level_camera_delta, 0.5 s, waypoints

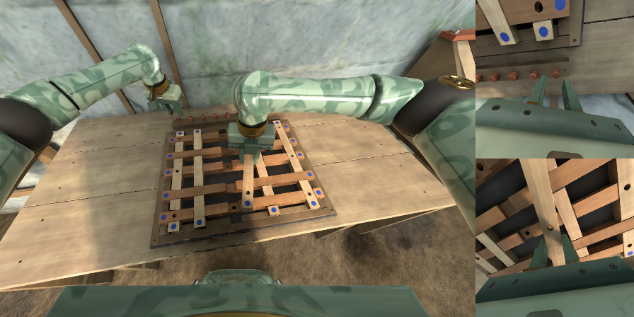R 33 383 274, 0 100 -2, 100 -1 -6, 27. L -240 393 504, 5 97 23, -98 0 19, 31. Base. Head 0 54. Camera 454, 0 81 59, 100 0 0

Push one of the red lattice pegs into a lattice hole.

R440518483499474500473 L499503504501501500500 B500500500 E499501
